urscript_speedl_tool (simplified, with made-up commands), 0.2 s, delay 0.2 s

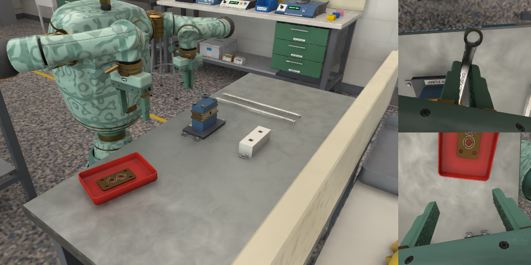R -183 417 809, 0 100 0, -83 0 56, 74. L -43 502 1212, 0 100 0, 80 0 60, 12. Base. Camera 629, 0 51 86, 100 0 0

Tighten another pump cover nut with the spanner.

right: speedl(in_tool([0.000, 0.000, 0.000, 0.00, 0.00, 0.00]), a=5)
right: rq_move(84)
left: speedl(in_tool([-0.014, 0.075, 0.001, 0.00, 0.00, 0.45]), a=5)
left: rq_move(254)
set_base([0.000, 0.000, 0.00])
